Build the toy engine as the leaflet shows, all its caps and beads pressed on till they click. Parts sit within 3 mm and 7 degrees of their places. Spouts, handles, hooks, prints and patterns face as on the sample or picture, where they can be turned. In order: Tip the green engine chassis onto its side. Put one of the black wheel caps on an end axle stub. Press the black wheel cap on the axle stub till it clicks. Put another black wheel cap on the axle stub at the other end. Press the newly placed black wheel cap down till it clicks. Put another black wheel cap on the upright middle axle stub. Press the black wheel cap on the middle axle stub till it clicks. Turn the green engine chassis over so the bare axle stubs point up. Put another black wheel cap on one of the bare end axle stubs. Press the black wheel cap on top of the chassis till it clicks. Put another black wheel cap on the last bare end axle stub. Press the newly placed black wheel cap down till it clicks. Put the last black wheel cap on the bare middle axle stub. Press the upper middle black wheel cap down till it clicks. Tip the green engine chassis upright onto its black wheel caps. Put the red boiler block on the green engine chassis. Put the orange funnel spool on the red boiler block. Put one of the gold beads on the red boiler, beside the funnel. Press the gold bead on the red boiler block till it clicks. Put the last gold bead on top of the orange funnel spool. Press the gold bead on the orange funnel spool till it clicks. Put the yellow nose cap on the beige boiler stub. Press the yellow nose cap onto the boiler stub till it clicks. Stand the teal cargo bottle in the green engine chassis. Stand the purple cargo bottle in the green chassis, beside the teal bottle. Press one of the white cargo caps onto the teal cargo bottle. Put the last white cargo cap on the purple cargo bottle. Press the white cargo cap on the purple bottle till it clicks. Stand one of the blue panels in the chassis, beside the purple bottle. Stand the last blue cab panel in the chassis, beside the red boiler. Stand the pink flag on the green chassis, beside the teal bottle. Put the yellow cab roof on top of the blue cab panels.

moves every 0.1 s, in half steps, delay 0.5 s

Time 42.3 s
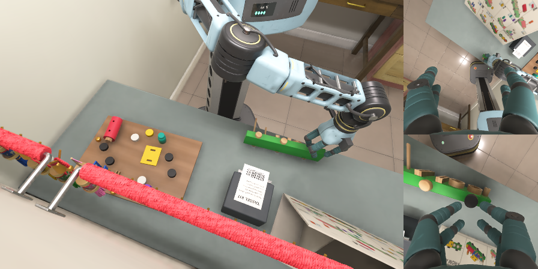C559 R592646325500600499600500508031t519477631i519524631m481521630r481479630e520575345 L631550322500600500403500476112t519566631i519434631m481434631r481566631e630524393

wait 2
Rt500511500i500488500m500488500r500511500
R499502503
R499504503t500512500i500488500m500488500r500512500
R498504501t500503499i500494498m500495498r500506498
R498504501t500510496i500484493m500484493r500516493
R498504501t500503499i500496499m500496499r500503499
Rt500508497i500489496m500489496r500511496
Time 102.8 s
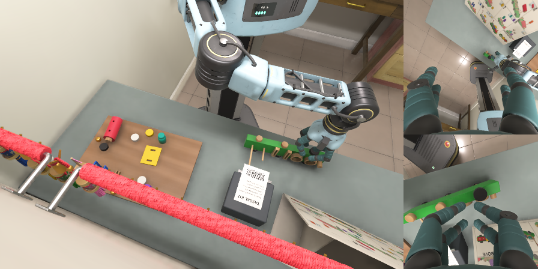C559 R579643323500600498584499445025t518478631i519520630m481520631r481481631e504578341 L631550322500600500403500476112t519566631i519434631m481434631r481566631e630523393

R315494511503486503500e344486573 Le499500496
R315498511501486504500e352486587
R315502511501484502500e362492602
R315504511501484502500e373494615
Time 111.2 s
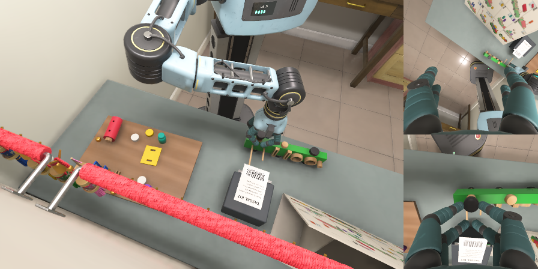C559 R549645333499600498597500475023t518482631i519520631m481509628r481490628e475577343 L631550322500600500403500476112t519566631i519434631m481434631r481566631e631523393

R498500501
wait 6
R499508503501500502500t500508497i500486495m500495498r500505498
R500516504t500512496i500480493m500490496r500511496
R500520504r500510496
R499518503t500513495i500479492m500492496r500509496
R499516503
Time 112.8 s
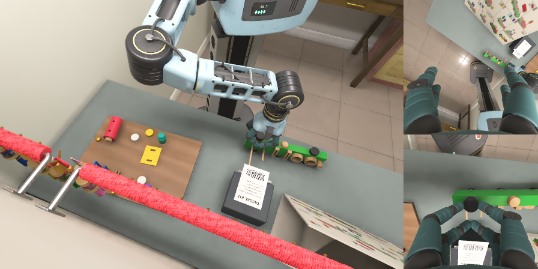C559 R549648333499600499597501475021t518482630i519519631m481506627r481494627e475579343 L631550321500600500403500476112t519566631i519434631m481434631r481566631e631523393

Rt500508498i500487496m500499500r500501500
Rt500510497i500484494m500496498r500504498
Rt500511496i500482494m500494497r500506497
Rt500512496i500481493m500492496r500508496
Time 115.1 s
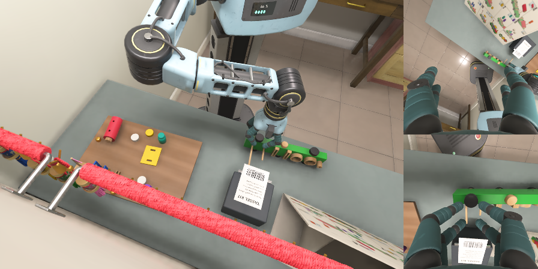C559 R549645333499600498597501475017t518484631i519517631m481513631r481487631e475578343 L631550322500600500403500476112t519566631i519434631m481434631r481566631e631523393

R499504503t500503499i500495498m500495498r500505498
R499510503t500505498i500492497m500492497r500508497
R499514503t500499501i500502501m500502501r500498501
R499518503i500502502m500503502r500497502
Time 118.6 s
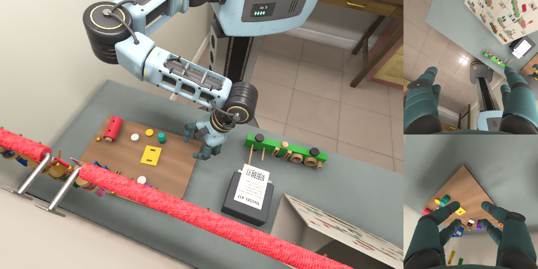C559 R493641323453588503542525413036t519474632i519526631m481526631r481474631e452573355 L631550322500600500403500476112t519566631i519434631m481434631r481566631e630524393

R380526429477532529500
R412520425486518519500
R440512431
R468506452
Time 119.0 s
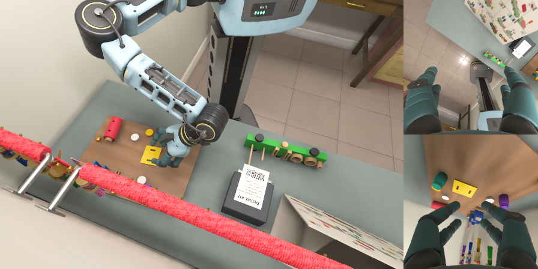C559 R467645318434575506506514401035t519474632i519526631m481526632r481474631e448575359 L631550322500600500403500476112t519566631i519434631m481434631r481566631e630524393

hold
hold
R499498498
hold
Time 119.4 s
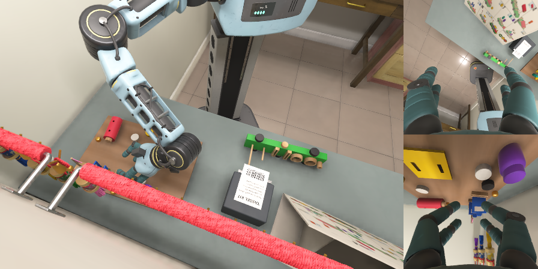C559 R449650308425565511487502401035t519474632i519526631m481526631r481474631e451578356 L630550321500600500403500476112t519566631i519434631m481434631r481566631e630524393

hold
hold
hold
R503498503
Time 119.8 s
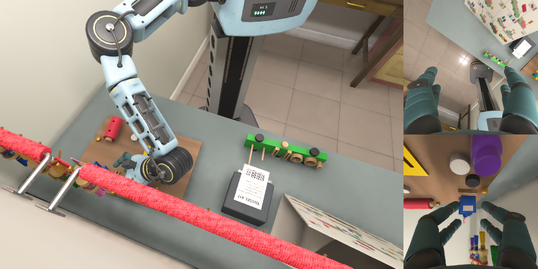C559 R446650303424564511486501401035t519474632i519526631m481526631r481474631e452578355 L631550322500600500403500476112t519566631i519434631m481434631r481566631e630523393

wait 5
R502514499
R502530499498500501500
R504544499
R502550499
R503546501
R501536502t500507500i500494500m500493500r500507500
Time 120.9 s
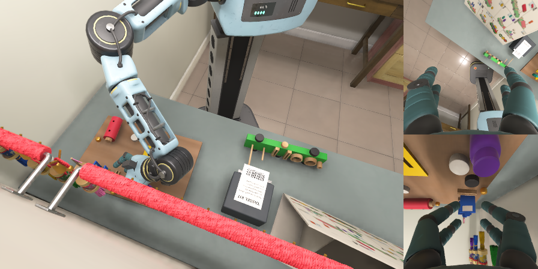C559 R446650303424564511487501401035t519474632i519526631m481526631r481474631e453579355 L631550321500600500403500476112t519566631i519434631m481434631r481566631e630524393

R501524504t500502499i500498499m500497499r500503499
Rt500506499i500492499m500491498r500509498
R501506502t500506500i500495500m500494500r500506500
Rt500504500m500496500r500504500
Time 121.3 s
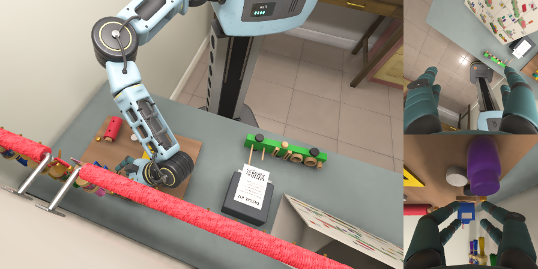C559 R446657302424564510487500401035t519474632i519526631m481526631r481474631e456582353 L631550321500600500403500476112t519566631i519434631m481434631r481566631e630524393

Rt499500500i500501501m500497501r500503501
Rt500503499i500497499m500498499r500502499
Rt500507497i500491497m500493497r500507497
R499500503t501511496i500487495m500488495r500512495
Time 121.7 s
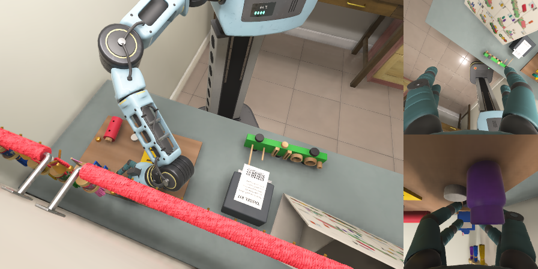C559 R446661303424564510487500401027t519478631i519521630m481520631r481480631e457584353 L631550322500600500403500476112t519566631i519434631m481434631r481566631e630523393

Rt500511496i500486495m500488495r500512495e505492496
Rt500510497i500486495m500492497r500508497
hold
hold
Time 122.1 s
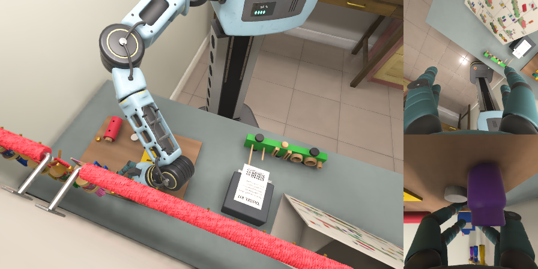C559 R446661302424564510487500401024t518479631i519520631m481516631r481484631e457584353 L631550322500600500403500476112t519566631i519434631m481434631r481566631e630524393

hold
R498472507499502498500t500508498m500499500r500501500
R504448516499506498500t500507498i500488496m500500501r500500501
R537428533498518494500t500505499i500491497m500503501r500497501
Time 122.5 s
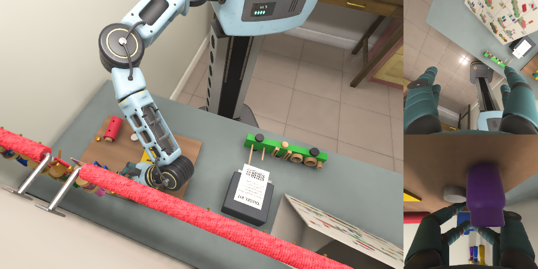C559 R446661302424564510487500401022t518481630i519519630m481507627r481493627e457583353 L631550321500600500403500476112t519566631i519434631m481434631r481566631e630523393

R576428550497532493500t500504499i500493498m500504501r500496501
R615436562496546491500t500505499i500492498m500503501r500497501
R639446568496554491500m500501500r500499500e535486473
R655454570496558491500i500491497e549474466
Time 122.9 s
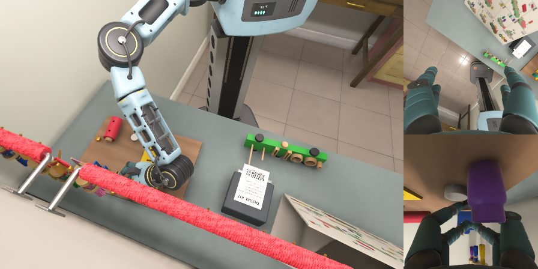C559 R446658303424564510486499401022t518481630i519519630m481507627r481493627e455581354 L631550321500600500403500476112t519566631i519434631m481434631r481566631e630523393

R660458572496560491500e559462459
R664460571496560491500e566456459
R665464568496562491500e565466463
R667468563496564491500e567480467 Le496504495
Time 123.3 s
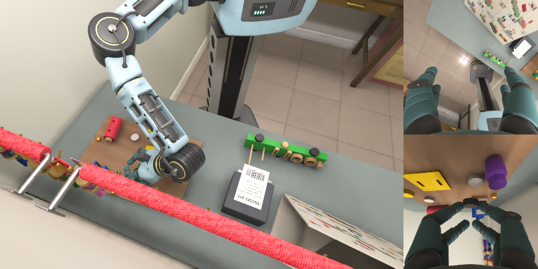C559 R461649312431569523466498406023t518481631i519520631m481510628r481490628e455578353 L631550322500600500403500476112t519566631i519434631m481434631r481566631e630524393

R670474555499564492500e570496470
R673480546502564495500e583510469
R676486538508564499500e596522471
R679492528511562500500e606528475
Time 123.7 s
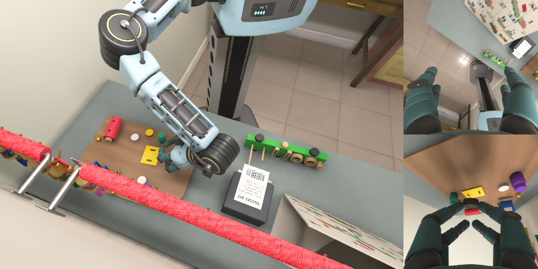C559 R486643322445573540439498421023t518481631i519519631m481510628r481490628e464572347 L631550321500600500403500476112t519566631i519434631m481434631r481566631e631523393

R680496521513562501500
R683500516513562501500
R682504514514562503500
R679506511514562503500i499492498
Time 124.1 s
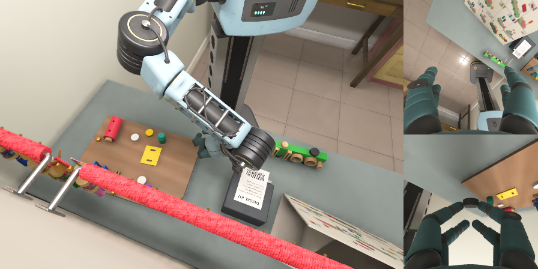C559 R513640330463574556416500445023t518481631i519519631m481510628r481490628e476572343 L631550321500600500403500476112t519566631i519434631m481434631r481566631e630523393

R672508511512562502500i499492498
R646512509509552501500i499492498
R611514510506538500500i499491498
R569510507504524500500
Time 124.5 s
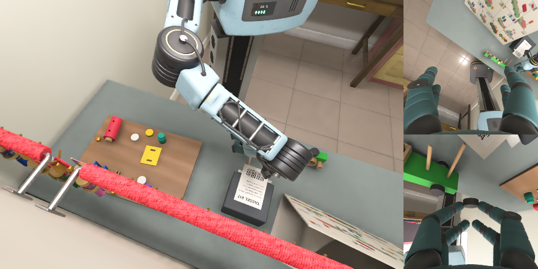C559 R541639332483570570403501475023t518481631i519519631m481510628r481490628e494578340 L631550321500600500403500476112t519566631i519434631m481434631r481566631e630523393

hold
Rt500504499i499492497m500502501r500498501
Rt500502500i499494498m500504502r500496502
Ri499494498
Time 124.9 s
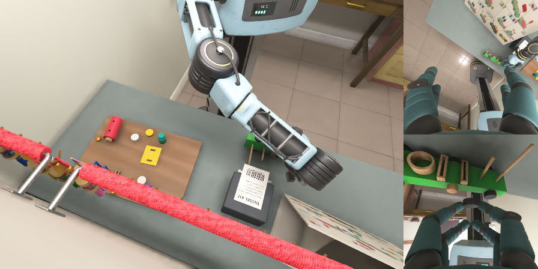C559 R566641333502565576400500503023t518481631i519520631m481510628r481490628e511584343 L631550322500600500403500476112t519566631i519434631m481434631r481566631e630523393

Rt500503499i499495498
Ri499495498
hold
R497500503
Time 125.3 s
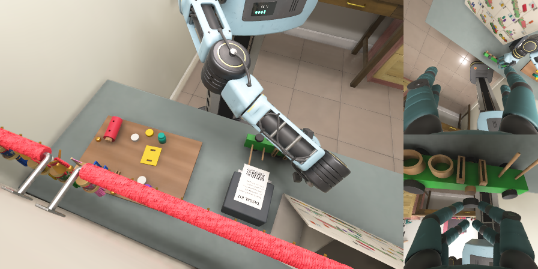C559 R570642334506564576400499508023t518480631i519519631m481511629r481489629e515586344 L631550322500600500403500476112t519566631i519434631m481434631r481566631e630523393

R495500504
hold
Ri499495499
Ri499495499
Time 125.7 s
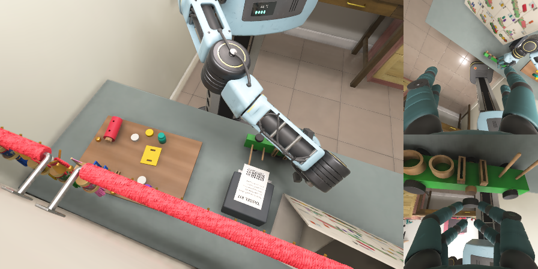C559 R571642334506564576400500509023t518480631i519520631m481513630r481487630e515586344 L631550322500600500403500476112t519566631i519434631m481434631r481566631e630523393

Ri499495499
Ri499494499
Ri499494499
Ri499494499
Ri499494498
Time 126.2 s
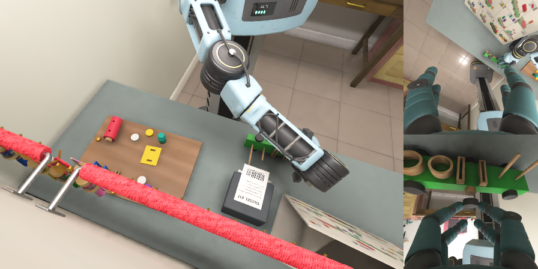C559 R570642334506564576400500509023t518480631i519520631m481513630r481487630e514586344 L631550322500600500403500476112t519566631i519434631m481434631r481566631e630523393

hold
hold
R497508503499500498500t500505499i499492497m500497499r500503499
R498518505499500496500t500506499i499491497
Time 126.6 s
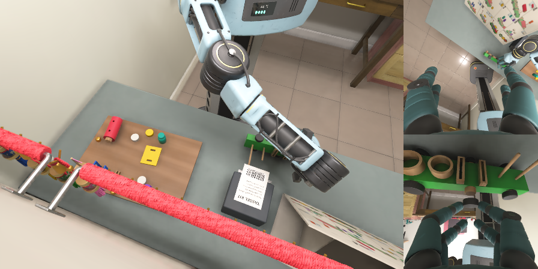C559 R570642334506564576400500509023t518480631i519520631m481513630r481487630e514586344 L631550322500600500403500476112t519566631i519434631m481434631r481566631e630523393

R498522505t500507498i499490497m500496498r500504498
R497520503i499490497
R499518503i499490497
R499516503i499490497
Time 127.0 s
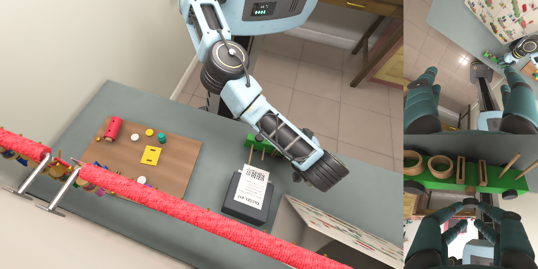C559 R570642334506564576400500509023t518480631i519519631m481513630r481487630e514586344 L631550322500600500403500476112t519566631i519434631m481434631r481566631e630523393

R500514504i499490497
R498512505i499490496
R498508505i498490496
Ri498489496m500498500r500502500
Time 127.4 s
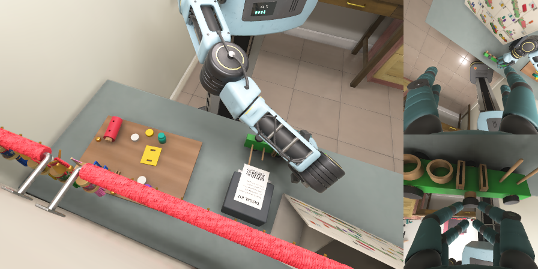C559 R570645334507565576400501509022t518481631i519519631m481510628r481490628e514588345 L631550322500600500403500476112t519566631i519434631m481434631r481566631e630523393

R498504505t501508498i498487496m500497499r500503499
Rt501509497i498485495m500495498r500505498
Rt501510497i498483494m500494497r500506497
Rt500512496i498481493m500493497r500507497
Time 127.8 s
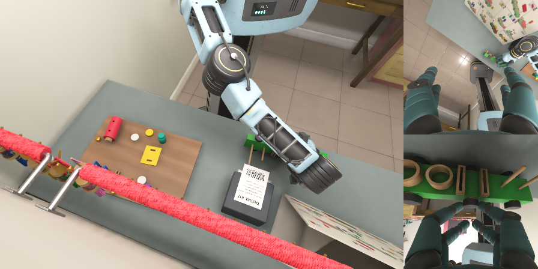C559 R570647334507565576400501509022t518481631i519519631m481510628r481490628e515589345 L631550322500600500403500476112t519566631i519434631m481434631r481566631e630523393

Rt500513496i498480492m500492497r500508497
R497500503i498480492
R496496501t500509498i499484495m500495498r500505498
R496494501t500503499i500495499m500498499r500502499
Rt500499500i500501500m500501500r500499500
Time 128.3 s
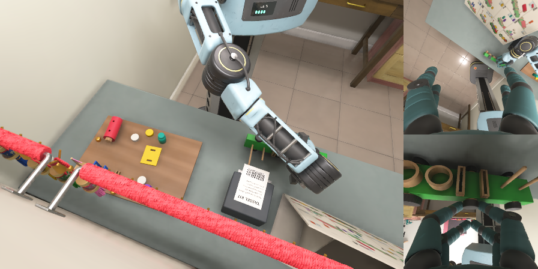C559 R570648334507565576400501509021t519481631i519519630m481507627r481493627e515589345 L631550322500600500403500476112t519566631i519434631m481434631r481566631e630523393

R497494503t500497500i500503500m500503500r500497500
R499492503t500495500i500505500m500505500r500495500
R497482499
R497472497t500506500i500495501m500503504r500497504e502480495
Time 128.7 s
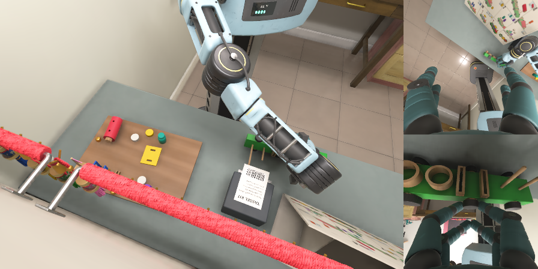C559 R570647334507565576400501509022t519481631i519519630m481506627r481494627e515589345 L631550322500600500403500476112t519566631i519434631m481434631r481566631e630523393

R497468497494500502500t500512500i500489501m500503504r500497504e488472492
R498470501484502504500t500512500i500489500
R501476508466506507500t500505500i500494500m500498501r500502501
R500482517449510512500t500502500i500497500m500499500r500501500
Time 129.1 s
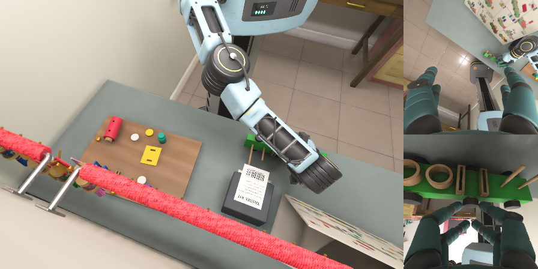C559 R570646334507565576400501509031t519476631i519523631m481510627r481490627e515588345 L631550322500600500403500476112t519566631i519434631m481434631r481566631e630523393

R503490523434512513500t500505498i500492497m500491497r500509497
R503496525430514513500t500502500i500497500m500498500r500502500e441414491
R507502528431512510500t500504499i500494498m500494498r500506498e486376503
R508508527435512509500t500498501i500502501m500502501r500498501e541320533
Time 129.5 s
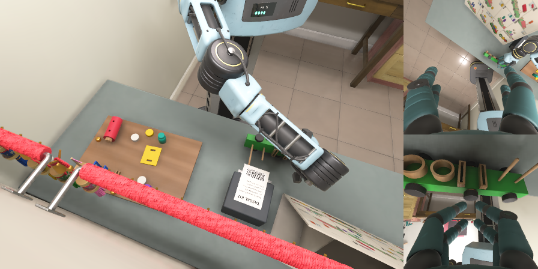C559 R570642333507570571400500510010t519488631i519514631m481513631r481487631e510583343 L631550321500600500403500476112t519566631i519434631m481434631r481566631e630523393

R502512521441512508500t500499501i500501501e590300565
R495516509446514506500e617316594
R487512494455514505500e605370592
R487510488e571428565
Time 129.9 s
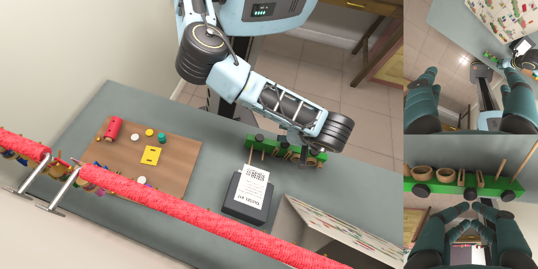C559 R571642335504591540401497517003t519490631i519509630m481508630r481492630e501569340 L631550322500600500403500476112t519566631i519434631m481434631r481566631e630523393

R489508489
R493510494
R497512497
R498514501
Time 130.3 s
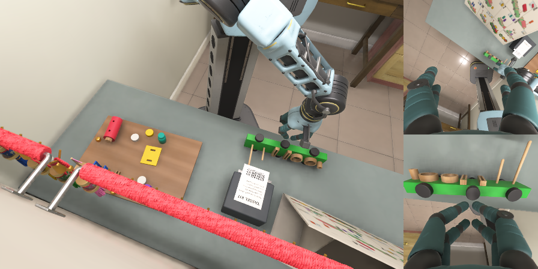C559 R572644338502599512403499523005t519489631i519510631m481509631r481491631e516540351 L631550322500600500403500476112t519566631i519434631m481434631r481566631e630523393

R499516503
R500518504
R500524504
R499530503
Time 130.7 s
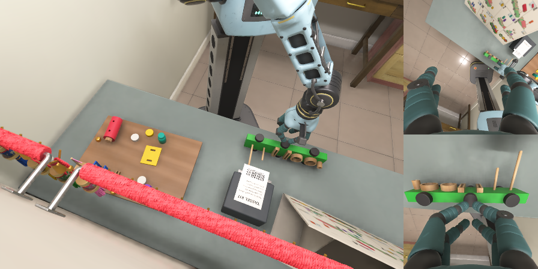C559 R571646336502600505403500525005t519489632i519510631m481510631r481490631e520537356 L631550321500600500403500476112t519566631i519434631m481434631r481566631e630524393

R499530503
R499530503
hold
Ri500498501
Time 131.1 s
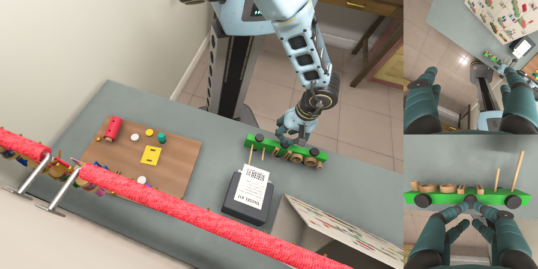C559 R571647336502600504403501525005t519490631i519511631m481510631r481490631e521537355 L631550322500600500403500476112t519566631i519434631m481434631r481566631e630523393

hold
hold
R497518503
R497510503i500497501
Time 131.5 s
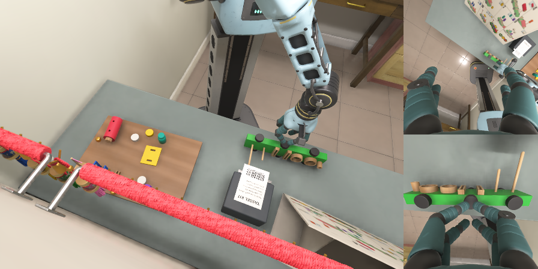C559 R571647336502600502403501525005t519490630i519511630m481510631r481490631e522537356 L631550322500600500403500476112t519566631i519434631m481434631r481566631e630524392

R497500503i500497502
R497490503t500491501i500504502m500507500r500493500
R497474503504494499500t500480500i500516501m500517500r500484500
R500460504504484499500t500479500i500520501
R498460505501460497500t500490499i500514499m500511500r500489500e464496486
